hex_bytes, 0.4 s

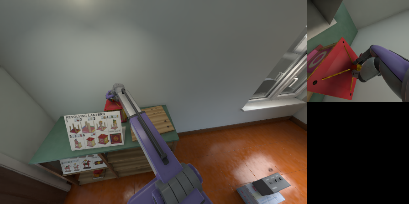R -379 616 754, -1 89 45, -100 0 -3, 17, tips 15 30 123, 24 61 123, 6 64 123, -8 29 64, -17 31 56. Base. Camera 860, 0 65 76, 100 0 0

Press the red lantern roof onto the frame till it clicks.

842803894800800800FB3800800800800800800800800800800800800800800800800800800
